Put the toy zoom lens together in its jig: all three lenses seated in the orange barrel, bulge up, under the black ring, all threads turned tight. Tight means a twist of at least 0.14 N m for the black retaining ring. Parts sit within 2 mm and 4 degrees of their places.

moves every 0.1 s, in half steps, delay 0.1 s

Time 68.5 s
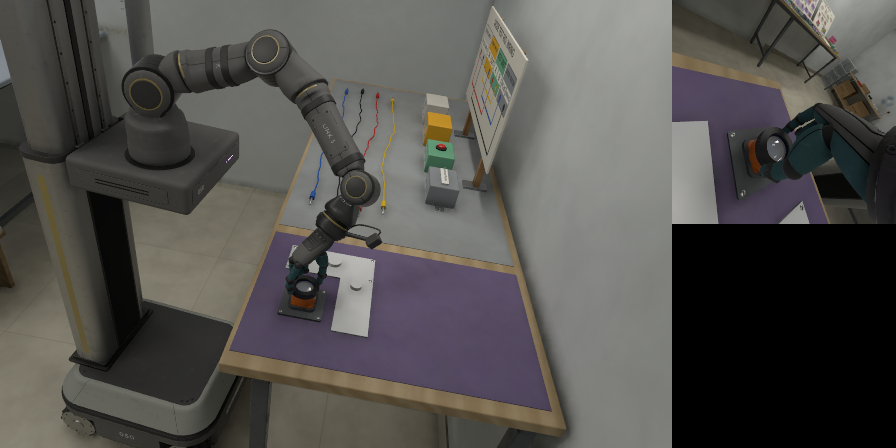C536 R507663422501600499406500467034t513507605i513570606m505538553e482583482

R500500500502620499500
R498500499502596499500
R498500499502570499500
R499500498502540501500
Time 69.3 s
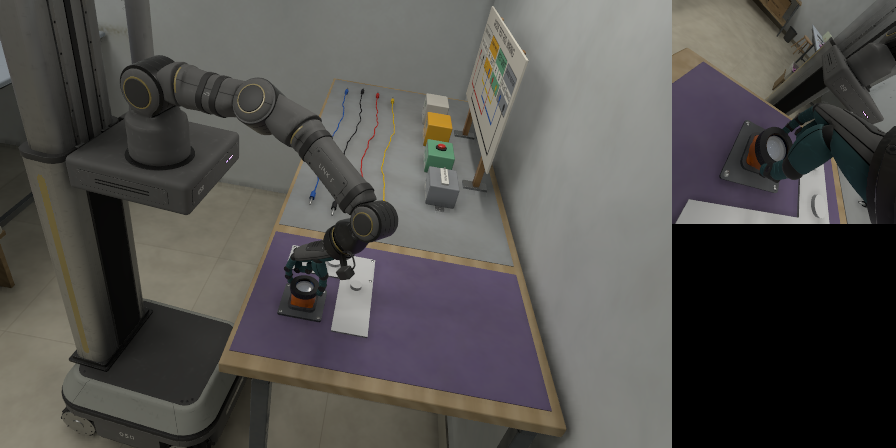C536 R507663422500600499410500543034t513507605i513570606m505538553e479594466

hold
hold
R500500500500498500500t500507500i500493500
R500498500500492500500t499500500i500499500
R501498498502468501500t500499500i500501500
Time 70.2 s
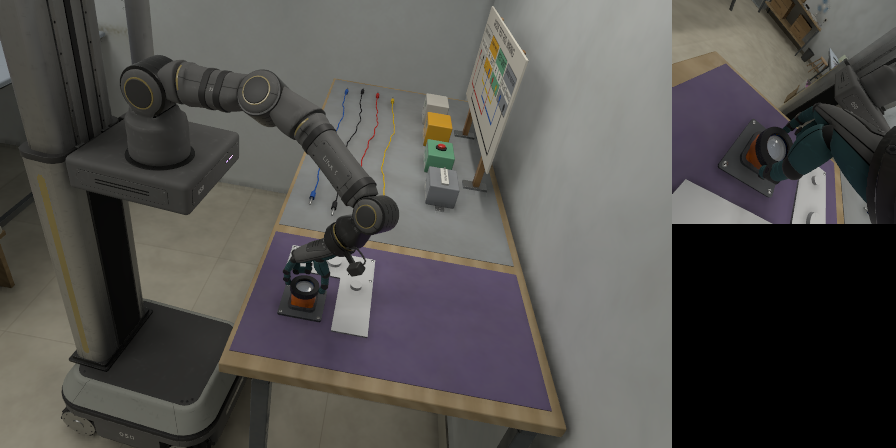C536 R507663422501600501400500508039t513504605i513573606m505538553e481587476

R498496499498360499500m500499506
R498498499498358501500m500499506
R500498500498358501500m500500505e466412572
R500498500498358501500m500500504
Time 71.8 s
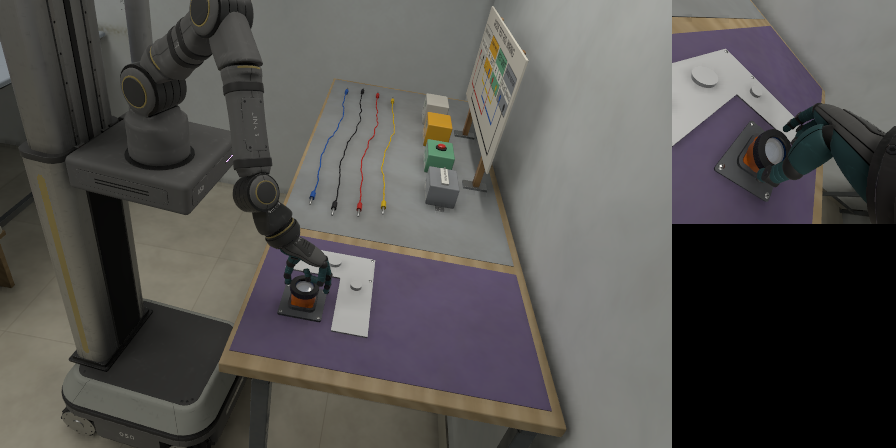C536 R508663422500600499599500488043t513501605i513577606m505537562e460556469

R494502498502360501500
R494502498502362501500
R495500497500366500500
R496500499499386502500
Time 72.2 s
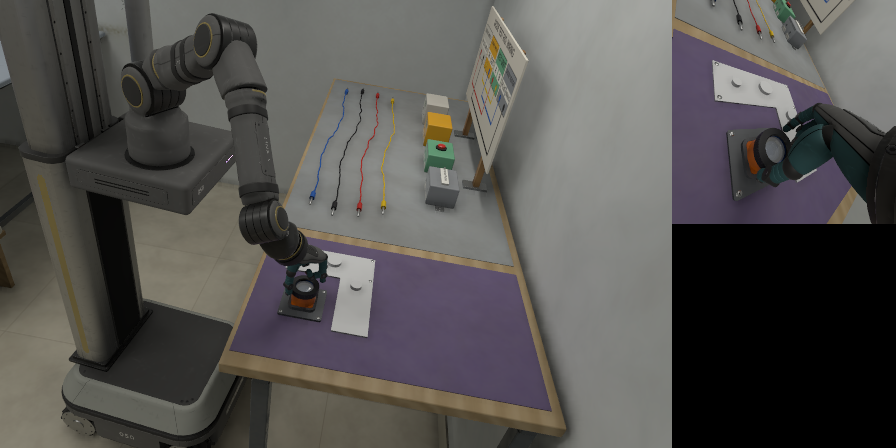C536 R508663422501600500571500570043t513501605i513577606m505537562e465571457

R498500499499408502500
R500500500501444502500
R500500500502472501500
hold
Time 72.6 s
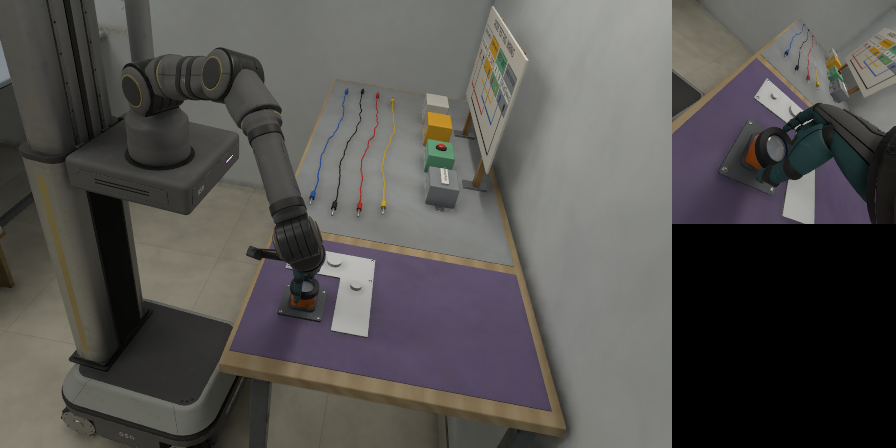C536 R507663422500600500529500596043t513501605i513577606m505537562e467580455

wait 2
Rt500502500i500499500
Rt500504500i500497500
R500498500500502500500t500504500
Rt500504500i500497500
R500498500498506499500t500504500i500497500
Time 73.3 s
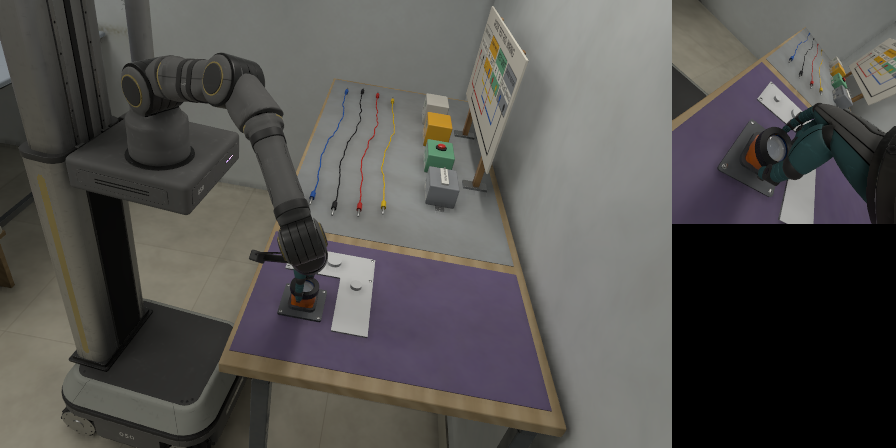C536 R507663422500600501527500596039t513505605i513575606m505537562e467580455

R500500500498512499500i500497500
R502500501498534499500t500498500i500496500
R502500501500562500500t500499500i500501500
R502500501500594500500t500506500i500496500
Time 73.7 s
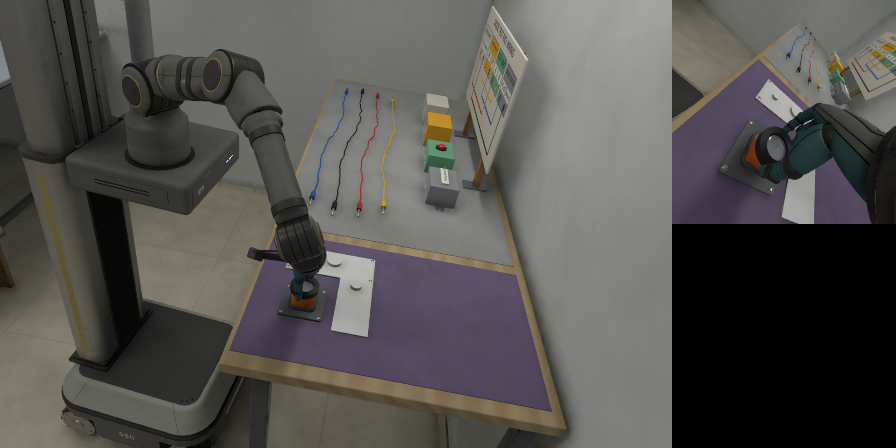C536 R507663422500600500538500593037t513505605i513572606m505537562e466576456

R500500500500618500500t501512500i501491500m500500497
R500500500500630500500t501515499i501487499
R500500500501636498500
R500500500501636498500t502516499i501487499m500500497
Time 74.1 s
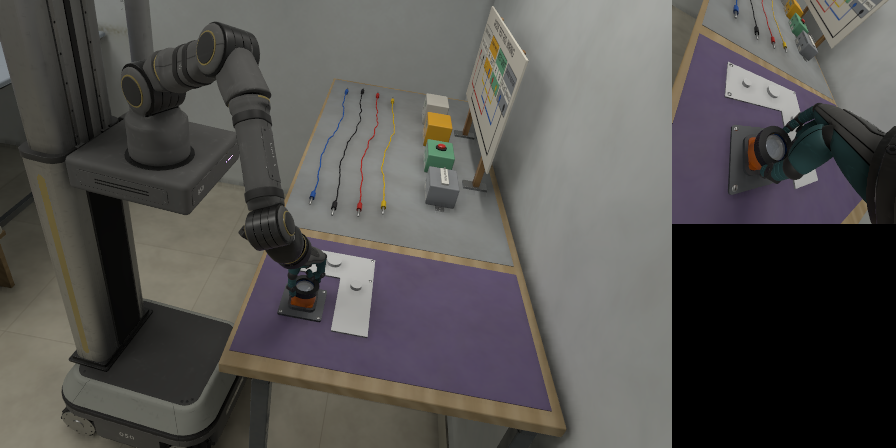C536 R508663422500600500581500559034t512507605i513570606m505537560e464567460

R500500500501636498500
R500500500500630500500i500488499m500500497
R500500500500626500500i500489499m500500497
R498502501502624501500
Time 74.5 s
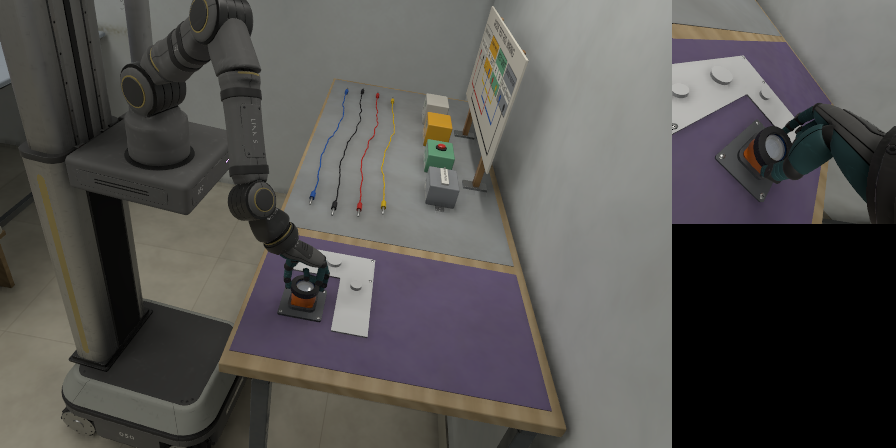C536 R508663422501600500599499486034t511506605i513569606m505537557e460557468

R498502501502624501500
R498502501501628502500t503516499m500501498
R499500502499632502500
R502500501498636499500e571558620
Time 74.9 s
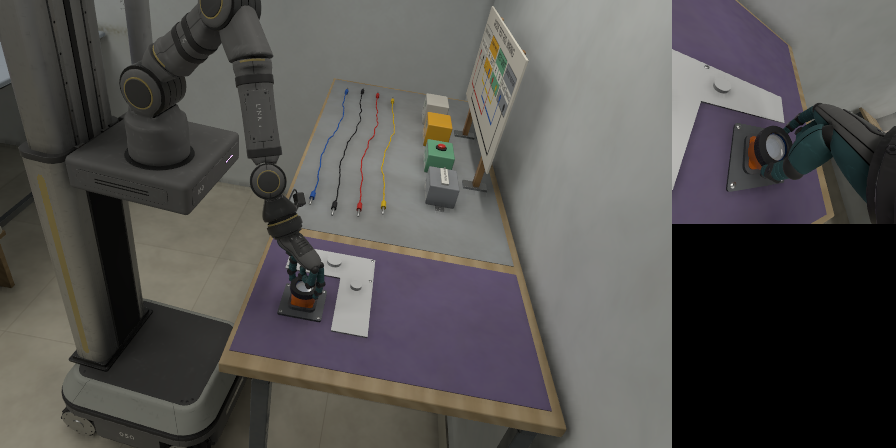C536 R507663421500600501558501419034t512507605i513570605m505537554e466556485

R504498501498634499500
R504498499496622499500
R504500499498604501500
R504500499498584501500
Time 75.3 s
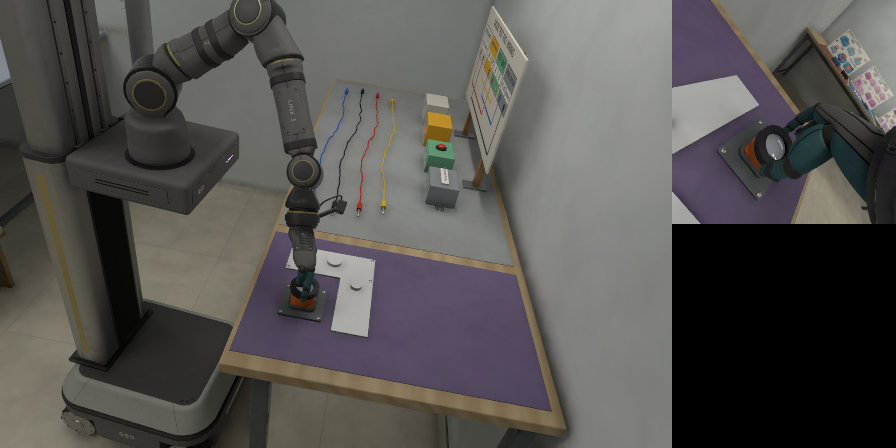C536 R506663422501600501488501401034t513508605i512570605m505538553e475565497

R504500499499568502500
R502500499500558500500
R502500499500552500500
R502500499500552500500
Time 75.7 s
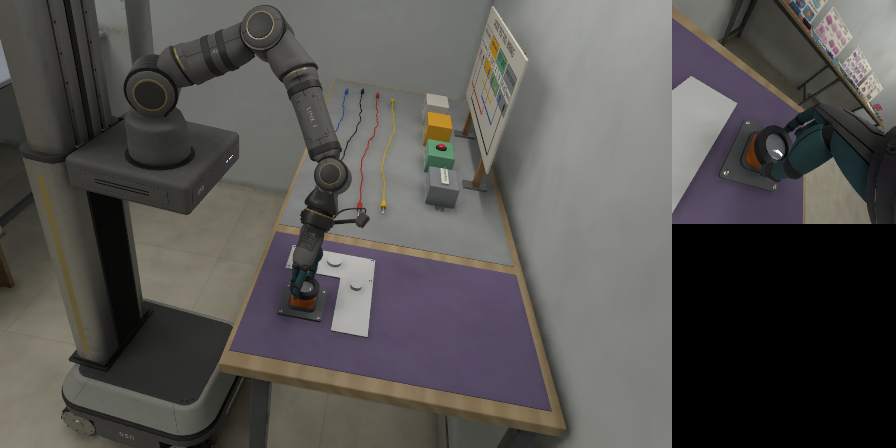C536 R507663422500600500450501413034t511508605i513570605m505538553e478571496

R502500499499552502500
R501500498500552500500
R501500498500552500500
R501500498500552500500
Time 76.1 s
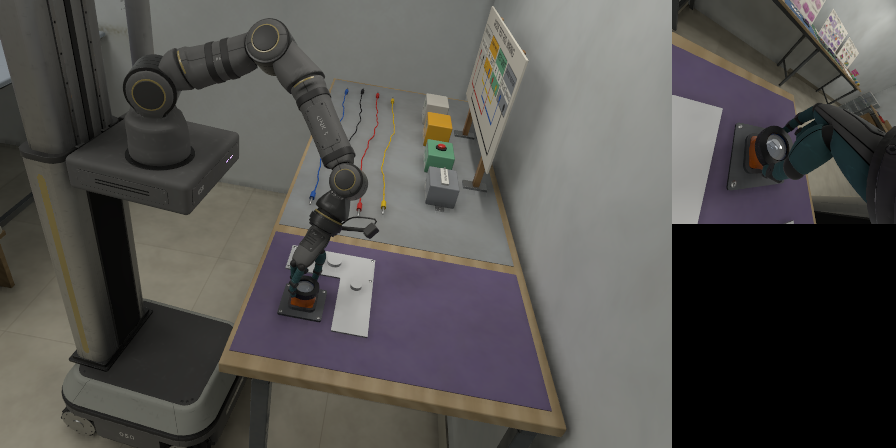C536 R507663422500600500427500431034t509508604i513571606m505538553e481576493

R501500498500552500500t507514499i500486499
R500500500500554500500
R498500499500550500500
R498500499500536500500
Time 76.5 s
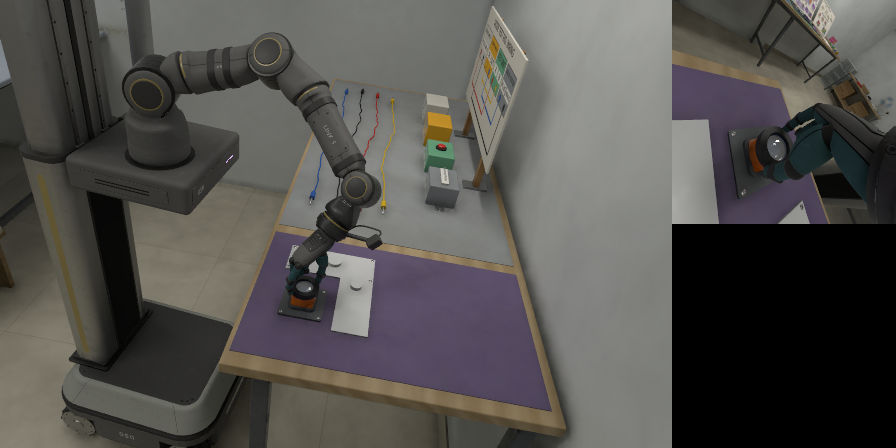C536 R507663422500600500412500452034t508508604i514571606m505538553e482580489

R501500498500520500500t510514499
hold
hold
Rt512515499i499487499
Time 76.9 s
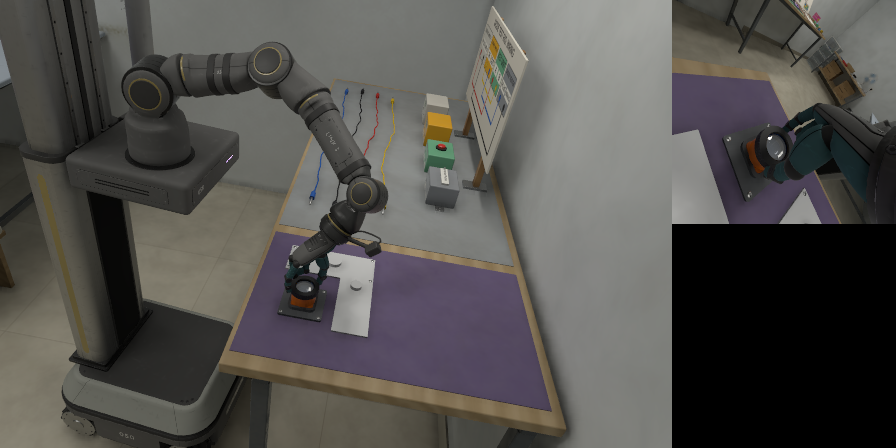C536 R507663422500600500406500467033t508508604i514570606m505538553e482583485

hold
Rt506507500i499493500
Rt499500500i500499500
Rt499499500i500501500
Rt500498500i500501500
Rt501498500i500502500
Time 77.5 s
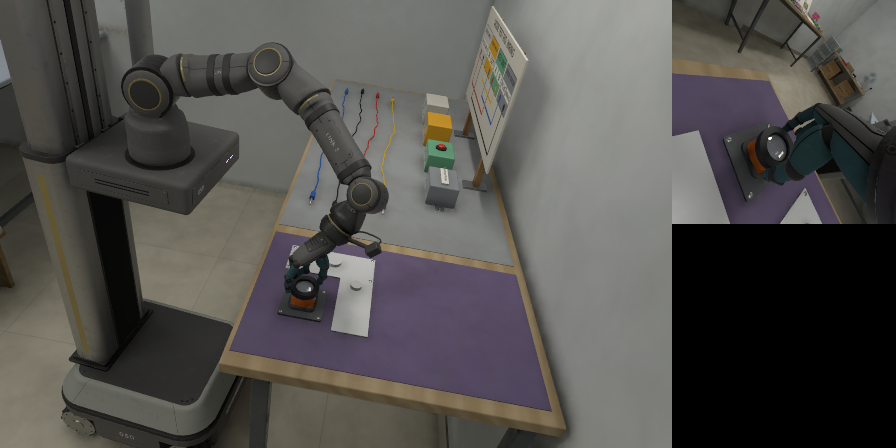C536 R507663422500600500406500467036t506506604i514572606m505538553e482583485

Rt501497500i500503500
Rt503492500i500509500m500499503
Rt504492500m500499506
Rt504494500i499505499m500499506
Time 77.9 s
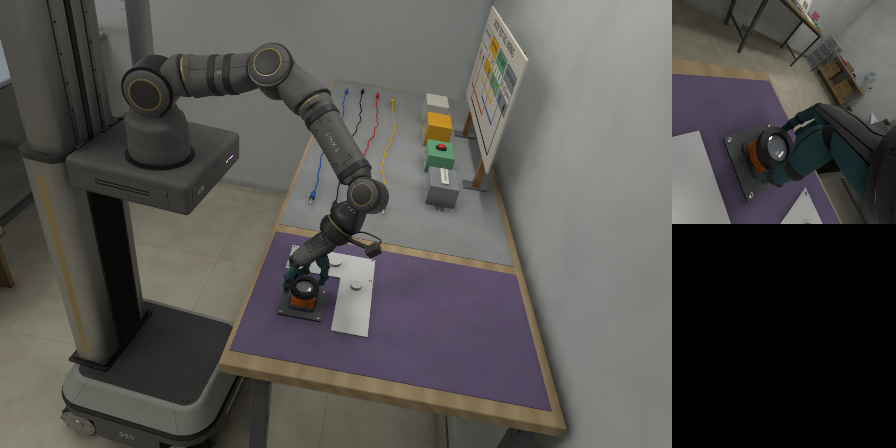C536 R507664422500600500406500467046t509500604i514580606m505537556e482583485

Rt503497500m500500505
R498496499t502499500m500500504
R498490499
R498478499
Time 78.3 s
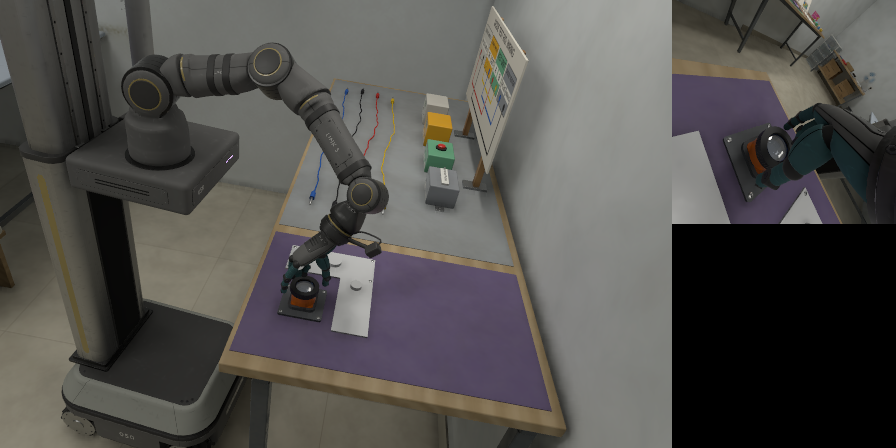C536 R507663422500600500406500467050t512497604i513581605m505536562e482583485

R498460501500496500500
R495444503500490500500
R492436508500478500500
R485436510500466500500
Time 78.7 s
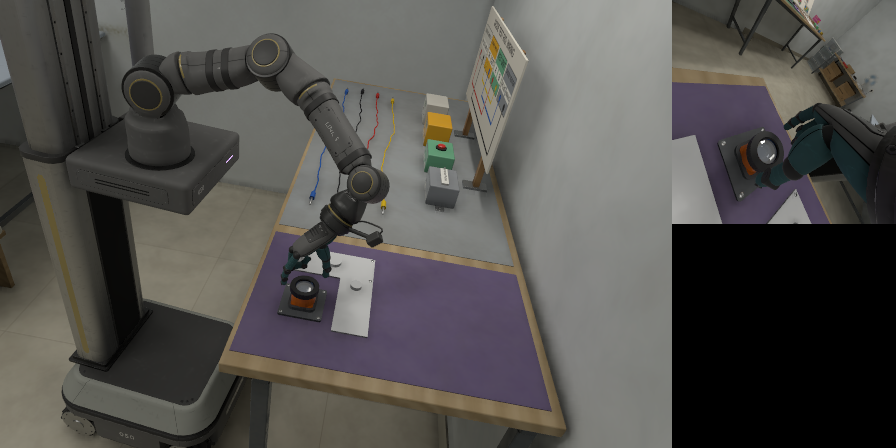C536 R506655422500600500407500463050t512497604i513581605m505536562e481577488

R481442516500458500500
R476448519500454500500
R473454524499454502500
R468458527501456502500
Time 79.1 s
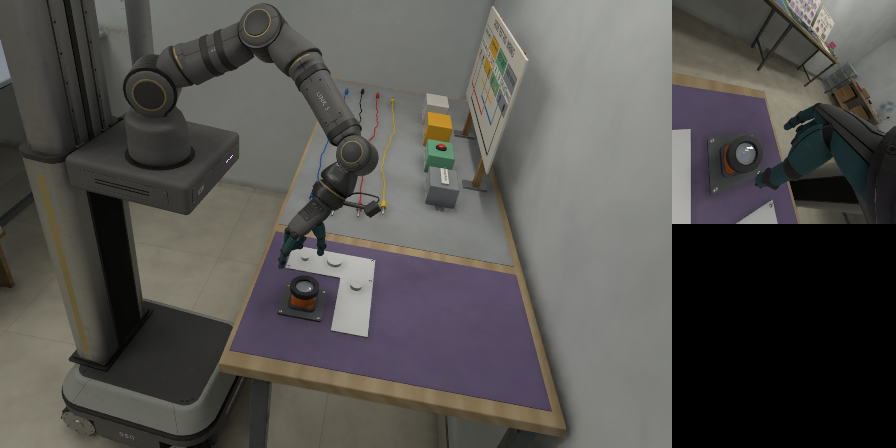C536 R503647425501600500418501443050t512497604i513581605m505536562e477568494

R466464528501462502500
R469472525502470501500
R479484517
R490492508
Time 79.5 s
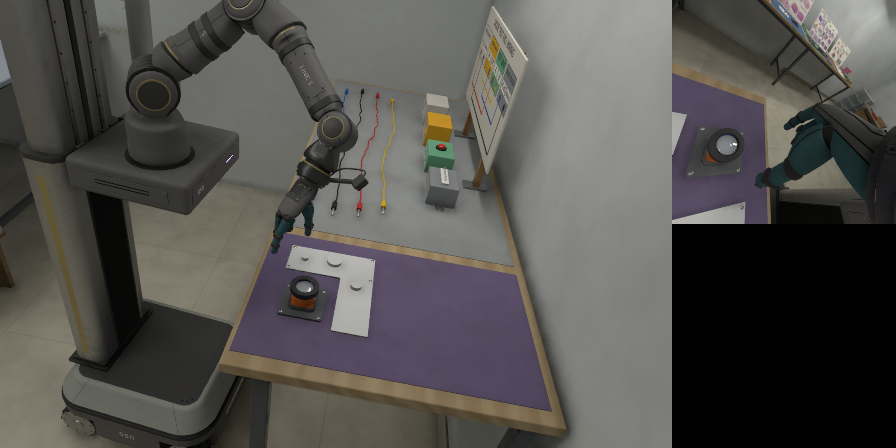C536 R498641430501600500432501427050t512497604i513581605m505536562e467556502

R498498501499498502500
hold
hold
hold
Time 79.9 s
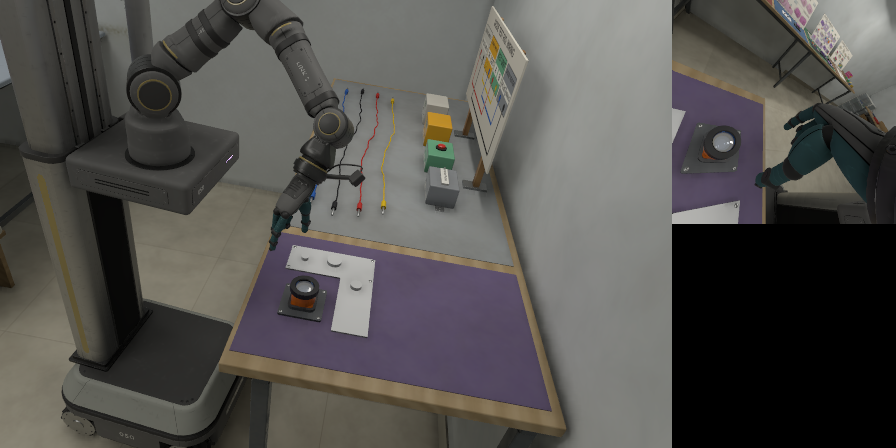C536 R497641430500600500433500426050t512497604i513581605m505536562e467556502

hold
hold
hold
hold
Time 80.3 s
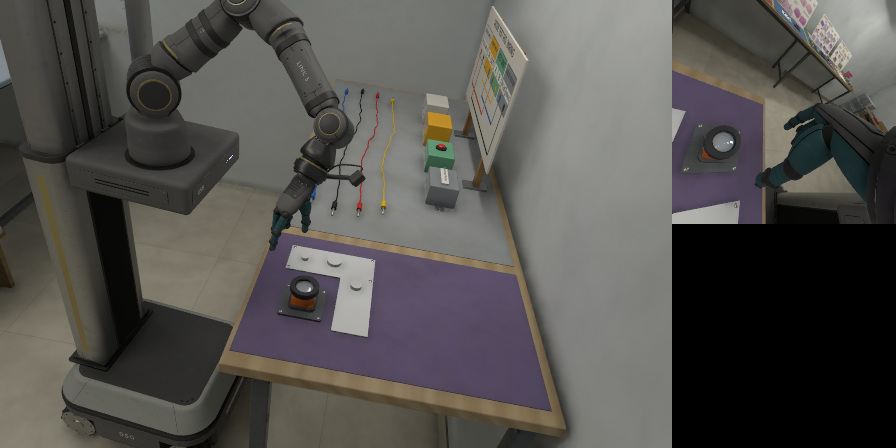C536 R497641430500600500433500426050t512497604i513581605m505536562e467556502

hold
hold
hold
hold
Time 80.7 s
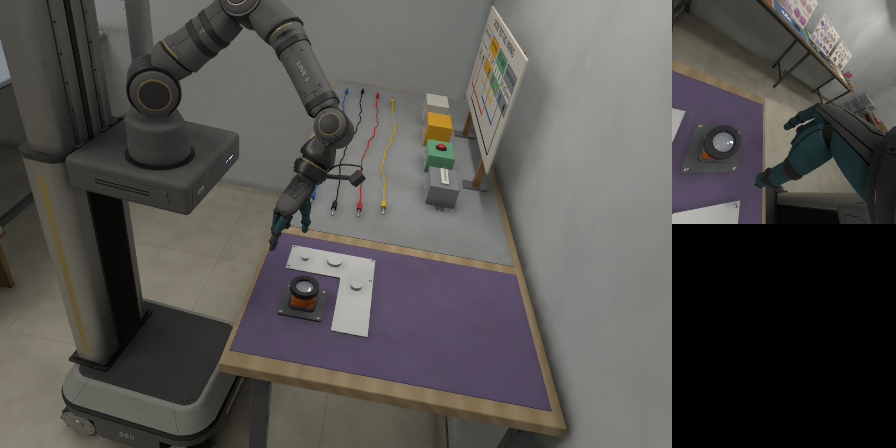C536 R497641430500600500433500426050t512497604i513581605m505536562e467556502

done
